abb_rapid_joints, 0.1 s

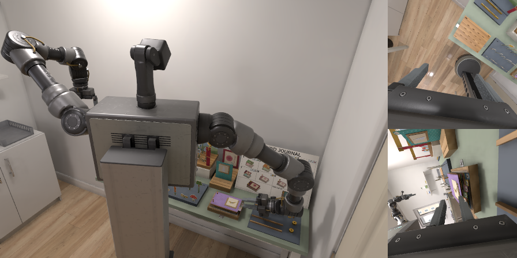R joints 7 64 -81 64 31 68 -43, 277 -431 879, 33 91 -25, -8 -23 -97, 30. L joints -24 133 24 117 -65 31 142, 424 436 1292, 0 0 -100, 0 -100 0, 110. Torso joints 918. Base. Camera -719 -216 1797, 89 6 -45, 8 -100 3
T_ROB_R: MoveAbsJ [6.6,63.7,-81.2,63.8,31.3,68.0,-42.5], vmax, fine, tool0;
T_ROB_R: g_MoveTo 29.9;
T_ROB_L: MoveAbsJ [-23.7,132.8,24.0,116.9,-64.9,30.8,141.9], vmax, fine, tool0;
T_ROB_L: g_MoveTo 110.0;
Set_torso [917.7];
Set_base [0.0,0.0,0.0];

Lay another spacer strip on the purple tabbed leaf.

T_ROB_R: MoveAbsJ [19.7,71.1,-95.3,71.9,21.4,55.8,-48.9], vmax, fine, tool0;
T_ROB_L: MoveAbsJ [-23.9,132.8,24.0,116.7,-64.9,30.8,141.8], vmax, fine, tool0;
Set_base [-0.1,0.0,0.0];
